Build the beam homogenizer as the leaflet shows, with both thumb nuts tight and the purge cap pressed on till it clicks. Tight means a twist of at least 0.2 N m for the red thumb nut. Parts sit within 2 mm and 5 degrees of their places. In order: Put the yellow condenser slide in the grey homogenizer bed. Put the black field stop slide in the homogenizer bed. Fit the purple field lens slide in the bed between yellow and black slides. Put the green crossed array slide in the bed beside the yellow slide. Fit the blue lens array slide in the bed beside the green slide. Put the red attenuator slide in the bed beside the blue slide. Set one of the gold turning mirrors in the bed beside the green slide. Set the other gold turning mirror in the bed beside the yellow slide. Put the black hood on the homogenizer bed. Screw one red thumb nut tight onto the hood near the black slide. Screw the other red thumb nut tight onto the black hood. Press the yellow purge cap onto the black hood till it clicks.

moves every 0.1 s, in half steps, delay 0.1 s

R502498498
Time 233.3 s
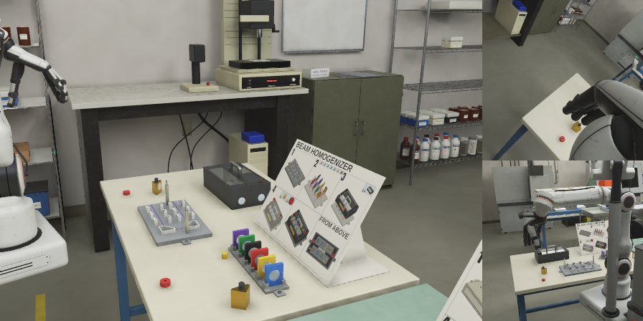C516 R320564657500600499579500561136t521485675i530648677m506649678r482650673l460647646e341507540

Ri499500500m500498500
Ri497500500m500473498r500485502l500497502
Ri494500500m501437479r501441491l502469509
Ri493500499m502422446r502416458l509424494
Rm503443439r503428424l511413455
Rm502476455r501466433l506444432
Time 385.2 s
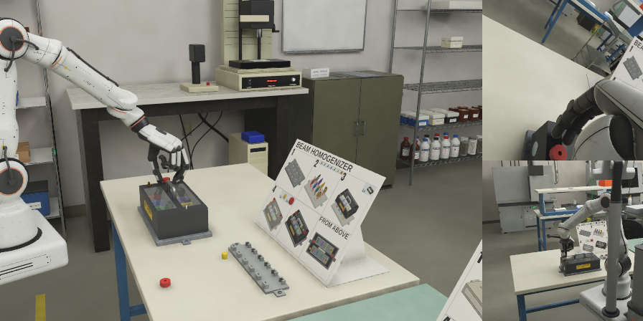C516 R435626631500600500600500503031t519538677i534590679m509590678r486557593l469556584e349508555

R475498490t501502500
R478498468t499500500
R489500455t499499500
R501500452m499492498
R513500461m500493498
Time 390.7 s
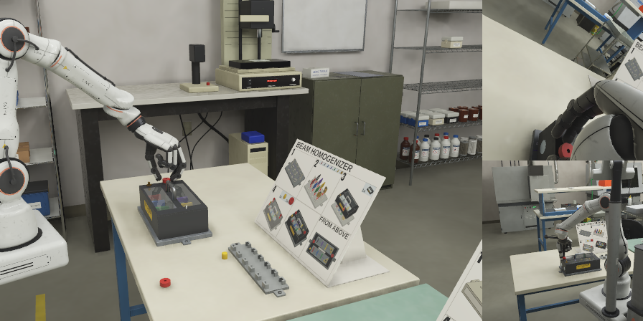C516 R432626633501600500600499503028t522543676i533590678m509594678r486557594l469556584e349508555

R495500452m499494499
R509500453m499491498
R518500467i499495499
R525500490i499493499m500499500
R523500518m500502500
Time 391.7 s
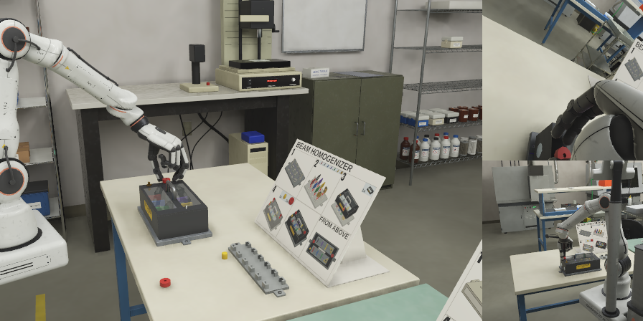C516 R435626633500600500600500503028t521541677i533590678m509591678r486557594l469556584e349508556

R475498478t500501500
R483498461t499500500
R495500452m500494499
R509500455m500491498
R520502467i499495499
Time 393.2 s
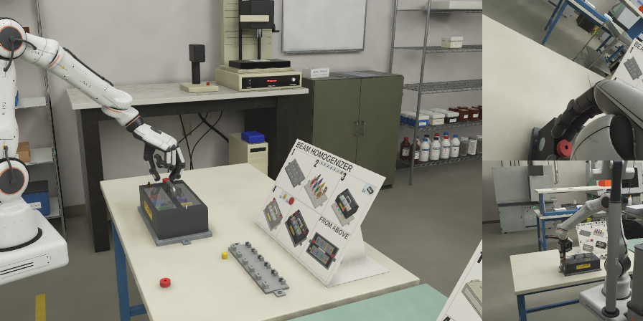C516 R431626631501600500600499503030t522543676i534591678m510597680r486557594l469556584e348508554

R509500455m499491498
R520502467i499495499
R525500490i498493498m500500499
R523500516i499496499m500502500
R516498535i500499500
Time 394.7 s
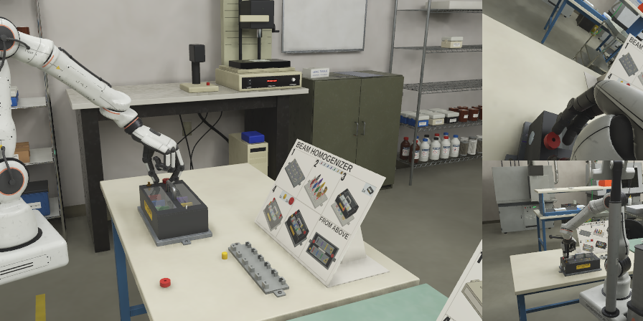C516 R433626625500600500600500503029t521542676i534594679m509590678r486557594l469556584e345507550

R521498516m500501500
R516498533i500499500
R501500542i500501500
R489498541t504504500
R480498527t505507500i500501500
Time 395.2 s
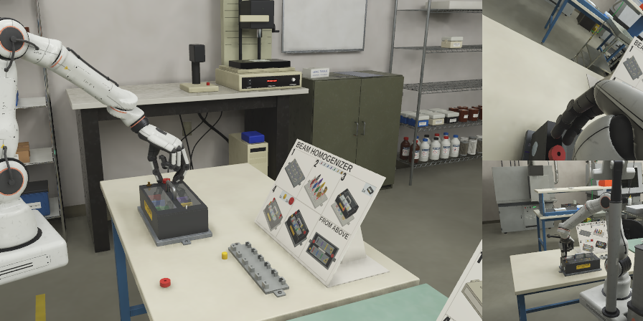C516 R436626631500600500600500503031t519538677i534590678m509590678r486557594l469556584e349508555

R474500504t502504500
R475500480t500501500
R483500461t499499500m500499500
R496500450
R507500452m499492498
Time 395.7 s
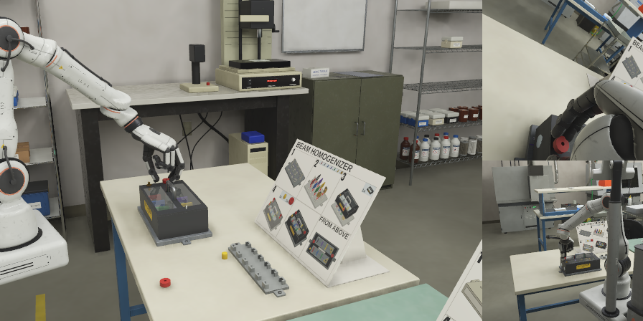C516 R431626630501600500600499503029t522543677i534591678m509597680r486557594l469556584e347507552

R519502465m500494498
R525500488i498493499m500499500
R523498516m500501500
R516498535i500499500
R501500542i500501500
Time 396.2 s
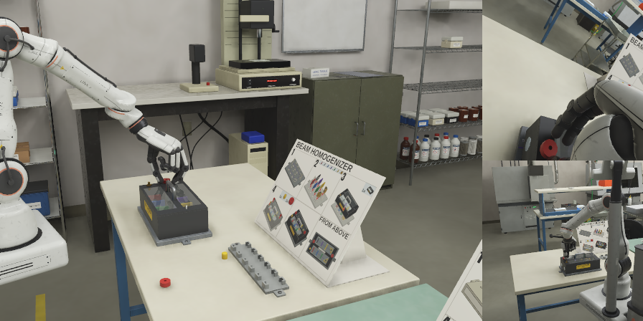C516 R436626627500600500600500503027t519541677i533589678m509590678r486557594l469556584e347507552

R489498541t506503500
R480498529t509506499
R474500504t504504499
R475498480t500501500
R483498461
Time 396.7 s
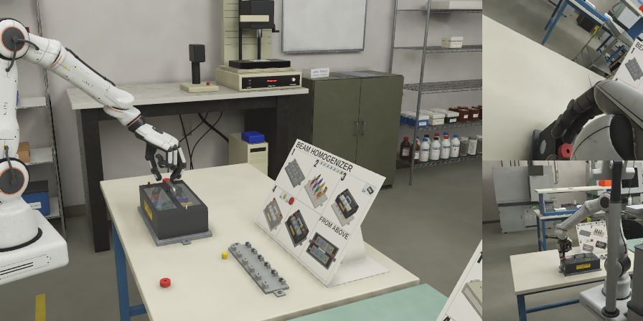C516 R432626633501600500600499503028t523543676i533591678m509594679r486557594l469556584e349508555

R495500452
R507500454m500491498
R518502467i499495499
R525500488i499493498m500499500
R523498516m500501500
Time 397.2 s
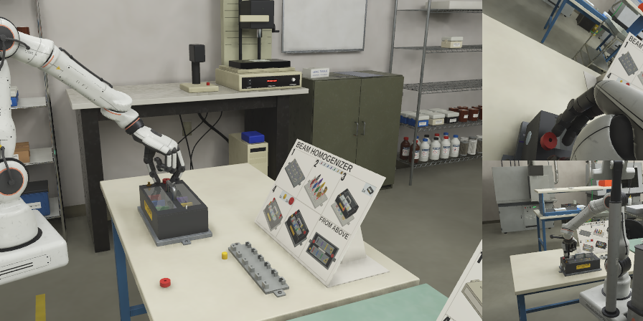C516 R434626624500600500600500503026t522543677i534591678m509589678r486557594l469556584e345507550

R516498535i500499500m500502500
R501500542i500501501
R489498543
R480498531t510506499i500501500
R476500504t504504499
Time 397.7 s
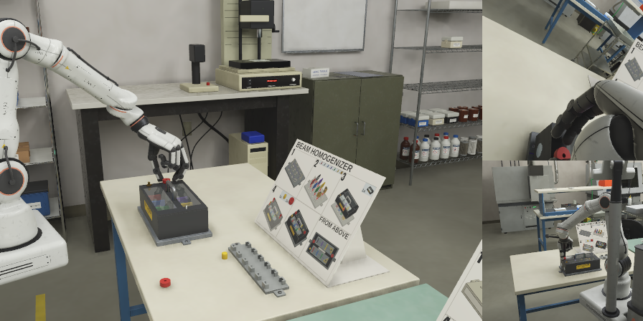C516 R435626633500600500600500503028t521541677i534590678m509591678r486557594l469556584e349508556

R489502479t500501500
R507506464t499499500
R510506473m500497499
R503504486t498499500
hold
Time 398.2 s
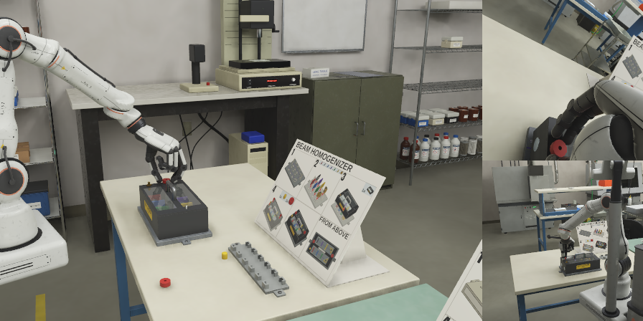C516 R434627629500600500600500503026t523543676i534591678m509591678r486557594l469556584e348507553

hold
Rt498500500i500498500m500498500
Rt498503500i500495500m500496500
hold
Ri500495500m500496500
Rt499503500i500495500m500501500
Rt499503500i500495500m500501500
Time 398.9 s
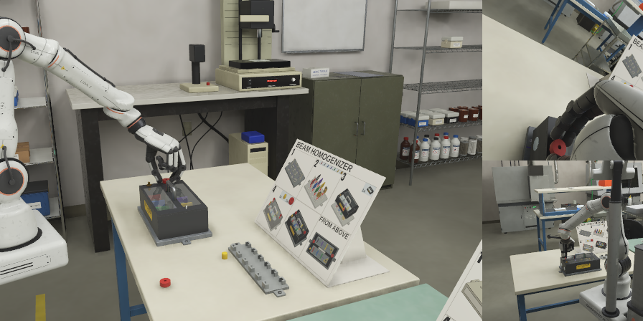C516 R434626629500600500600500503020t522545676i534586678m509588678r486557594l469556584e348507553

Rt499500500i500499500m500499500
Rt500510497i499495498m499493498r500500498l501500499
Rt501521493i498491496m499489496r500500496l501501496
Rt502528490i497487495m499487494r500500496
R500504496500502500500r500500496l501501496
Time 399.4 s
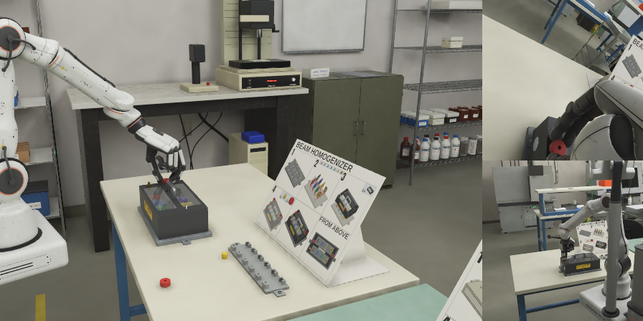C516 R434626629500600500600500503016t522547676i534583678m509586677r486557592l470556583e348507553

R500502498500514500500i497487495r500500496l501501497
R500500498498528500500r500501496l501501497
R500500498498536500500r500501496l500501497
R500500496500538500500m500488495r500501496l500501497
R500500496500536500500
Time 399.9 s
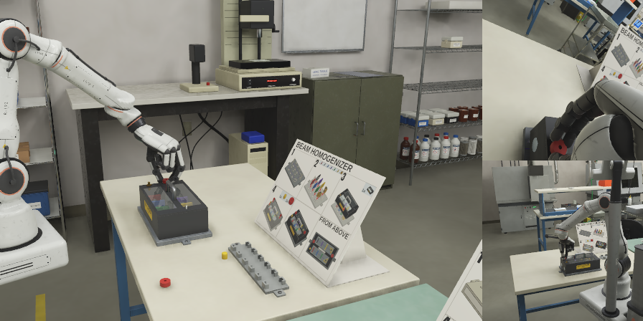C516 R434627629500600500599500485015t519548675i533583677m509585677r486558586l470558577e350508557

R500500496498536500500t508525491m499487495r500501496l500501497
R500500494498536500500
R500500494500536502500
R500500494500538502500t510526491r499502498l500500499
R500500494500538502500
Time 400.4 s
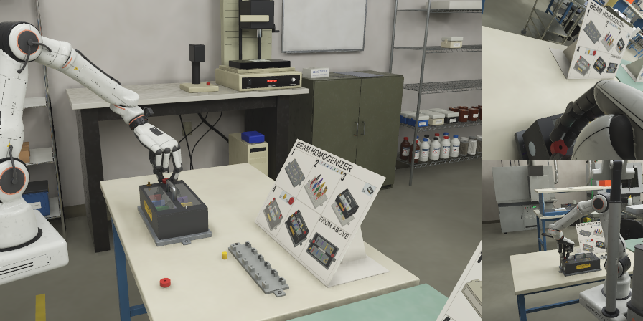C516 R434627630501600500589500454014t518548675i534582677m508586677r486559581l469559573e354510565

R500500494500538500500
R500500494500538500500
R498500494500538502500
R498500494500534502500t513526491r500501499
R498500494500522502500
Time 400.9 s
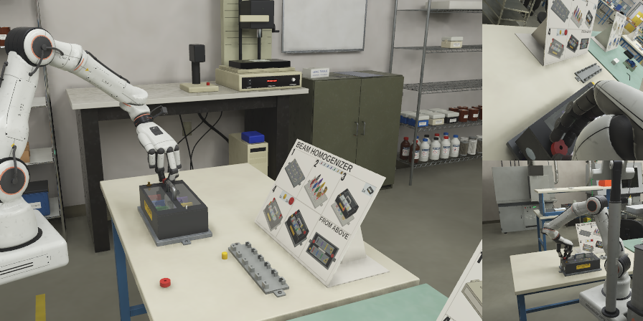C516 R434626630501600500570499429014t516548675i534581677m508586677r486560580l469559573e359514573

R496500494500510502500
Rt516526491m499486494
hold
R500498498500500500500
hold
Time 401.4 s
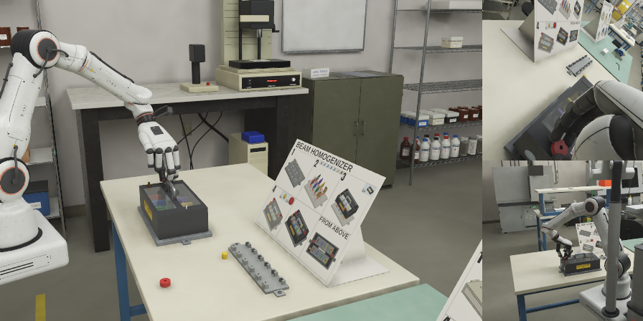C516 R434626630500600500561499421014t516548675i534581677m508586677r486561579l469559573e360515575

Rt516526491i497488496m500486494
hold
Rt514523493i498490497m500488495
Rt506510497i499496498m500495498
Rt499500500i500500499m499500500
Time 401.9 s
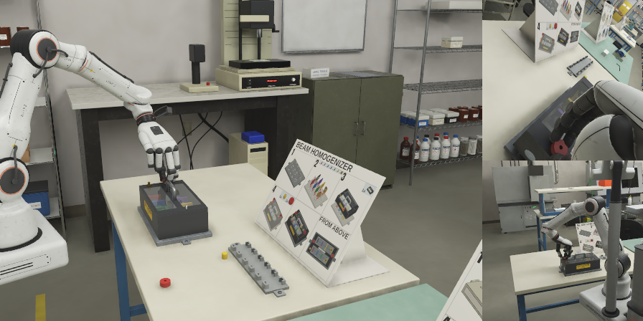C516 R434626630501600499562499422014t518548675i534581677m508586677r486561579l469559573e360515575

Rt499499500i500501500m500501500
Rt500498500i500502500m500502500
Rt501498500i500502500m500502500
Rt501496500i499505500m500504500r500500501l500500501
Rt503492500i500512500m500508500r500499502l500500504
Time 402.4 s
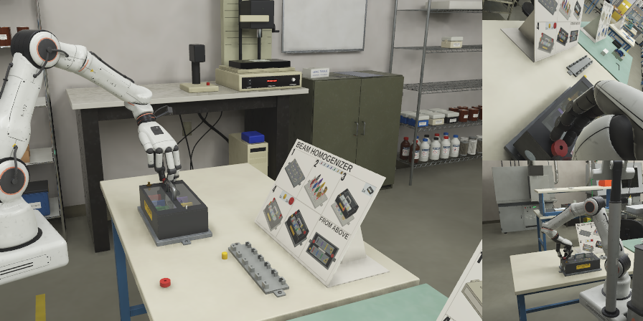C516 R434626630501600500561499421020t516545676i534584677m508589678r486561579l469559573e360515575

Rt504494501i499512501m501509500r500497509l501497507
Ri500507501m501506500r500498506l501498504
R498498496t502499501m501501501r500496506l501497507
R498480494500502500500m501500500r500498505l501499505
R499460492m500499500l501499505
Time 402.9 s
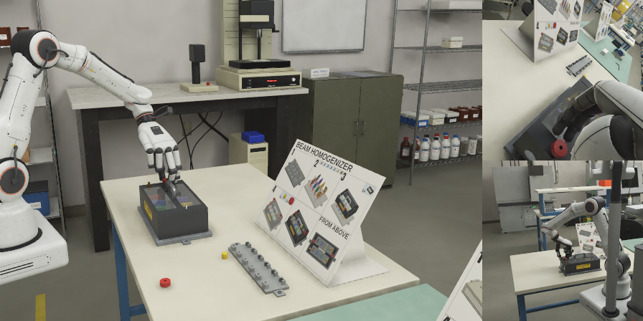C516 R434626630500600499561499421037t520538677i534595678m509597678r486557588l469556581e360515575

R507442480500494500500t501500500m500498500r500500503
R517434461500486502500r500501502l501500501
R527442436500482502500m500499500r500501502
R534460416500480500500r500501502
R537476404500478498500
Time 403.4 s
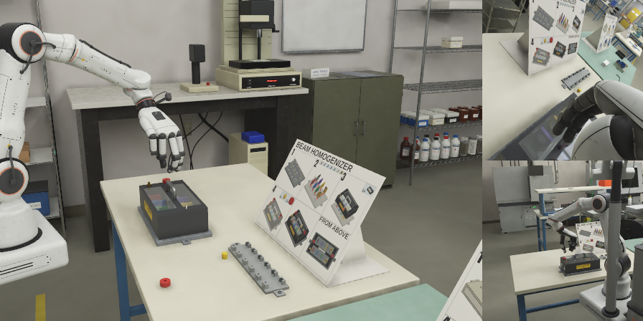C516 R438612622499600500567500426036t521538677i534595678m509595678r486556592l470556584e356511565

R533486400500476498500
R531496398498476498500
R527502398498478498500
R525508398498478498500
R521512397498478498500
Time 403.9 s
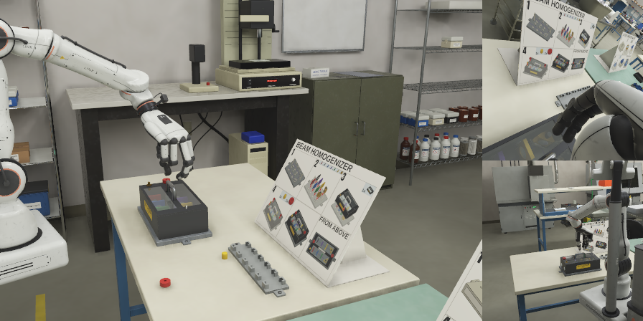C516 R447610592499600500584501445036t521538677i534595678m509595678r486557593l470556584e344507547

R519516397498478498500
R517518399498478496500
R515522397498478496500
R512524395498478498500
R509528396498480498500
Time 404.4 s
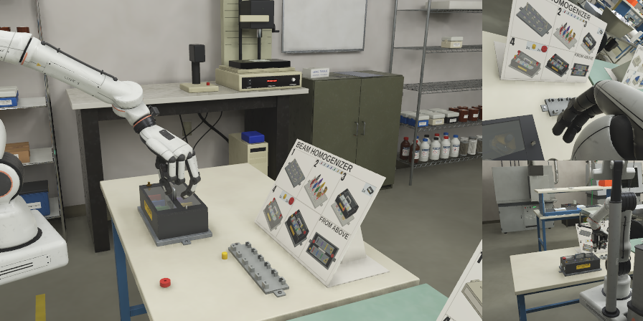C516 R452615564499600500594501465036t521538677i534595678m509595678r486557593l470556584e333507540

R507530400498480498500
R504528412498482498500
R503522428498484498500
R500520438498486498500
R500520442498488498500
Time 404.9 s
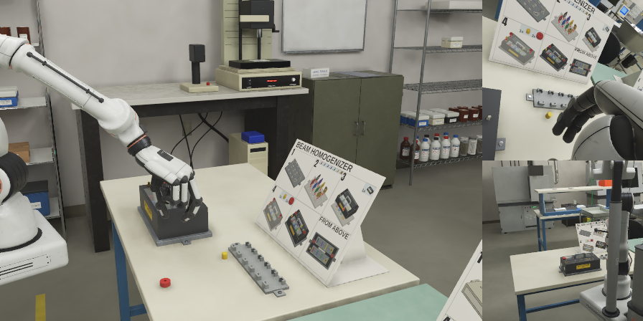C516 R454623542499600500599501483036t521538677i534595678m509595678r486557593l470556584e331507542

R500520446498490498500
R500518450498490500500
R497518452500490500500
R497520452500490500500
R498520450498490498500
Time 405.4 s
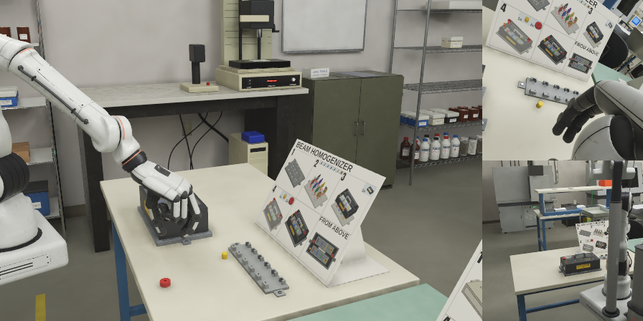C516 R454628528500600501600500493036t521538677i534595678m509595678r486557593l470556584e336507543

R496522450498488498500
R495524452498488500500
R496528450498488500500
R494534441498486500500
R492540437500486500500
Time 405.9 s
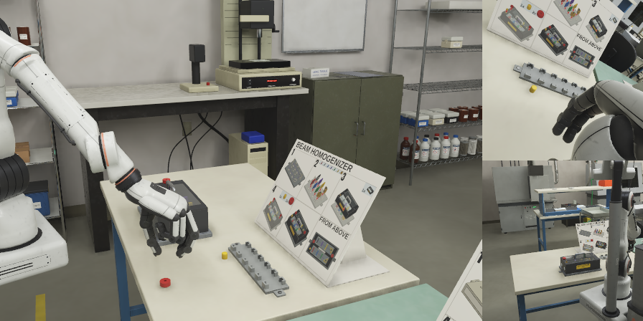C516 R453634515500600500600500504036t521538677i534595678m509595678r486557593l470556584e345507540

R493542453500488500500
R494538473498492500500
R495524490
R498508498
hold
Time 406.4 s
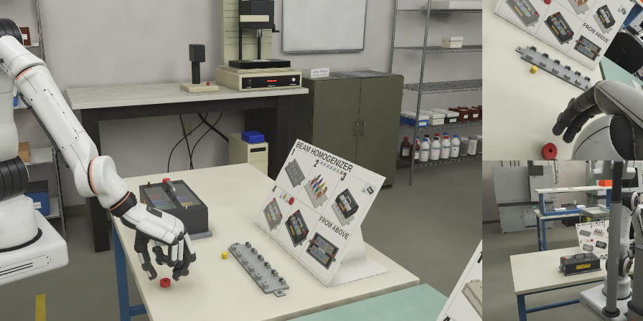C516 R451644505500600500599500513036t521538677i534595678m509595678r486557593l470556584e355508533

hold
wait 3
R498500502
hold
R500498502
hold
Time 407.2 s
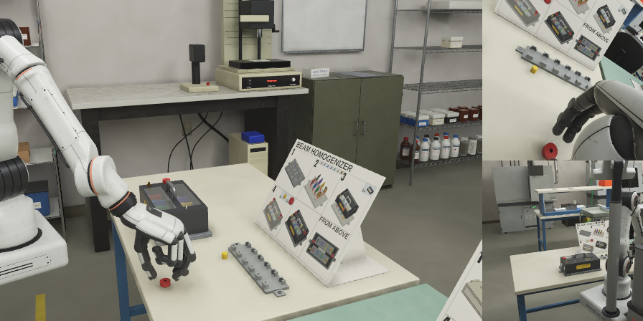C516 R451644505500600500599500513036t521538677i534595678m509595678r486557593l470556584e355508533

hold
R498512502
R496524504
R496528504
R498524502
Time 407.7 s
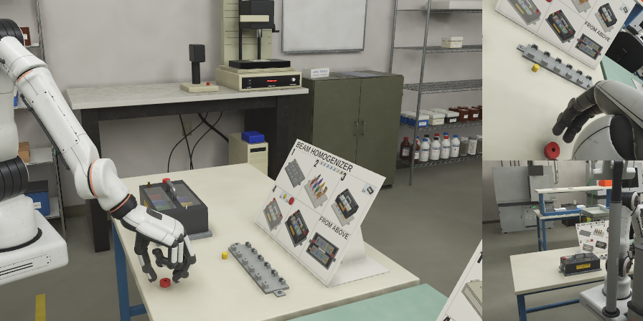C516 R451646505500600500599500513036t521538677i534595678m509595678r486557593l470556584e356509533

R500514500
hold
hold
Rt500503500i500497500m500497500
Rt500505500i500495500m500495500
